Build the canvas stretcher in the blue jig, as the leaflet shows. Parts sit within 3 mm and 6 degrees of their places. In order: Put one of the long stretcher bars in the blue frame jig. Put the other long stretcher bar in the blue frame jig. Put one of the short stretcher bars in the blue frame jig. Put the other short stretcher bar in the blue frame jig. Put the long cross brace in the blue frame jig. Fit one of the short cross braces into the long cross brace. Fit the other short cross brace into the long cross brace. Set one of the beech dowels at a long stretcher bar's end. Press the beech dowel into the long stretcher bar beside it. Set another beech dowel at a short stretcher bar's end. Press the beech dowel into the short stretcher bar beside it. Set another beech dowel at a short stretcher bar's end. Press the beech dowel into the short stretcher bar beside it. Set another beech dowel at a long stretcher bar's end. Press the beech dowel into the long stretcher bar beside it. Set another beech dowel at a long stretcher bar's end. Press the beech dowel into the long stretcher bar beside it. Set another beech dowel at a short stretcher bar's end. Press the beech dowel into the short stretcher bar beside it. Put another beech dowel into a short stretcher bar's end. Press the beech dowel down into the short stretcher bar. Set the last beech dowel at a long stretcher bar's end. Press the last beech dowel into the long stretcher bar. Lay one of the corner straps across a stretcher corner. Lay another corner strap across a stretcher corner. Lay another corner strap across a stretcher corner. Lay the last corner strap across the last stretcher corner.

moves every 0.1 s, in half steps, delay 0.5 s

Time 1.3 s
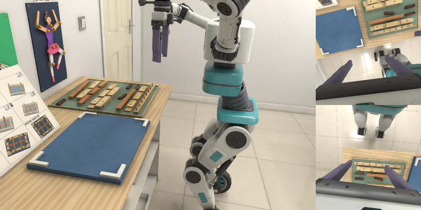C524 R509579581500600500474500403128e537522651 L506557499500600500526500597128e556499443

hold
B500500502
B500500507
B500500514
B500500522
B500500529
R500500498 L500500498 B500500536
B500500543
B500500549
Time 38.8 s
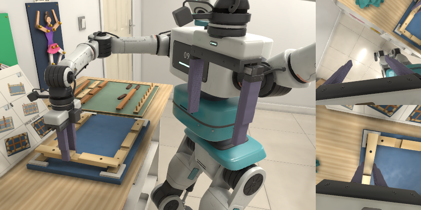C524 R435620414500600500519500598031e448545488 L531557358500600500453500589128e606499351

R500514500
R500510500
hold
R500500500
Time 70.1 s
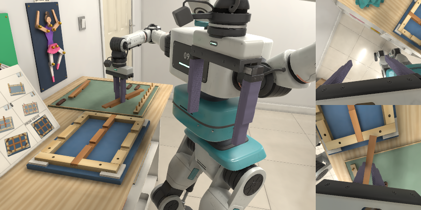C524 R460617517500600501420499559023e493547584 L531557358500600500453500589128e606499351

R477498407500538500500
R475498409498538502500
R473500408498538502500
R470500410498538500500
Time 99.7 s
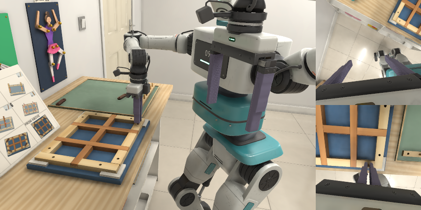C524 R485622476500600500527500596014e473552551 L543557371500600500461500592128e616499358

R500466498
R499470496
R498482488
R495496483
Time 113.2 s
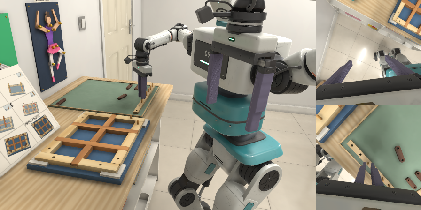C524 R485622544500600500451500587019e533547601 L543557371500600500461500592128e616499358

R500500500500500500481
hold
R500500500
hold
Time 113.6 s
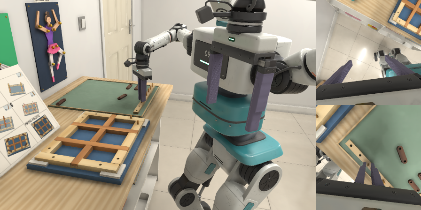C524 R485625544500600500451500587019e532546601 L543557371500600500461500592128e616499358

hold
hold
hold
hold
R500484500
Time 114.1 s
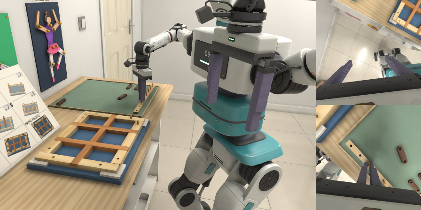C524 R485625544500600500451500587007e532546601 L543557371500600500461500592128e616499358

R498464500
R491444490
R479434478
R460444461
R442462444
R434480432
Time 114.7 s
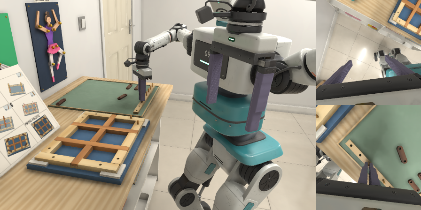C524 R485624544500600500451500587007e533546601 L543557371500600500461500592128e616499358

R431494430
R431500430e408498446
R431500430e416494443 Le500494500
R428502431e425498437
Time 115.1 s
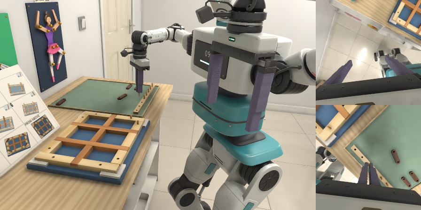C524 R480611539500600500451500587007e525547599 L543557371500600500461500592128e616499358

R428500431e432500434
R431500430e437496431
R432500432
R437510439
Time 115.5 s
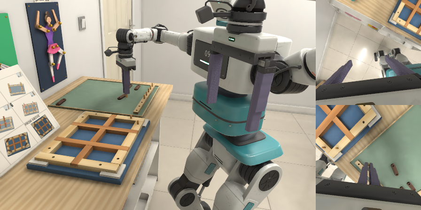C524 R465609524501600500451500587007e502547589 L543557371500600500461500592128e616499357

R448520449
R467528468
R484528485
R493518495
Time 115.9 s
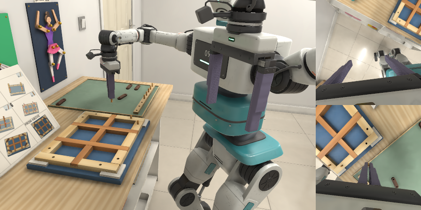C524 R450609509501600500451500587007e486547574 L543557371500600500461500592128e616499358

hold
hold
hold
hold
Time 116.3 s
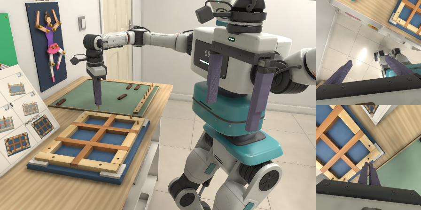C524 R439613498501600501451500587007e478548561 L543557371500600500461500592128e616499358

R494504497
R489506492
R491510494
R496512499
R498514500
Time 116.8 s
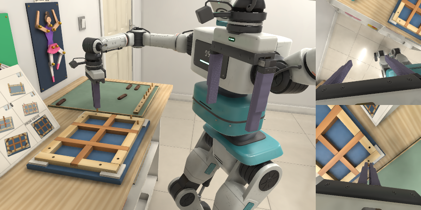C524 R438615497500600500451500587007e478549561 L543557371500600500461500592128e616499358

R500514500
R500510500
hold
hold
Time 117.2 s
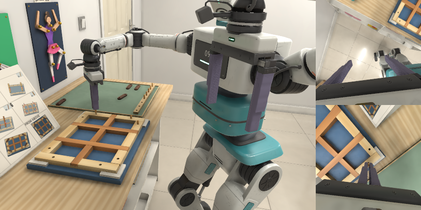C524 R436617496500600500451500587007e477549559 L543557371500600500461500592128e616499358

R502518502
R502526502500500500510
R502522502500500500507
hold
hold
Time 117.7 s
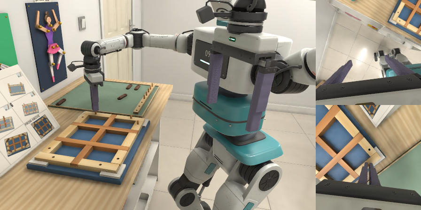C524 R436618496500600500451500587007e477550559 L543557371500600500461500592128e616499358

R498502500
R500482500
R500470498
R500466498
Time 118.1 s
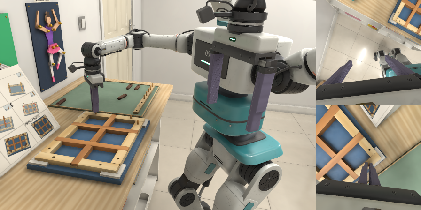C524 R436619496499600500451500587007e477551560 L543557371500600500461500592128e616499358

R503470496
R506480489
R509496485
R506512489
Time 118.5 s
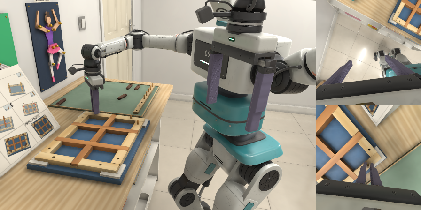C524 R436620496500600500451500587014e477551559 L543557371500600500461500592128e616499358

R503522496
R500522500
R502522502
R501530504
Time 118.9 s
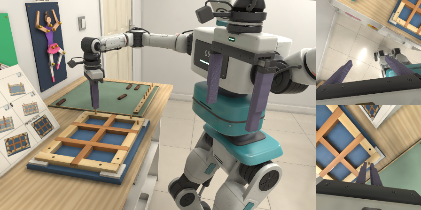C524 R437614494500600500451500587014e477549559 L543557371500600500461500592128e616499358

R501538506
R501540506
R503538507
hold
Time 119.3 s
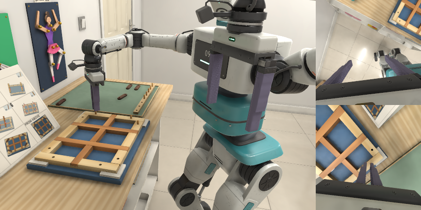C524 R438616493499600500451500587014e476550558 L543557371500600500461500592128e616499358

R503536507
hold
hold
R503516507
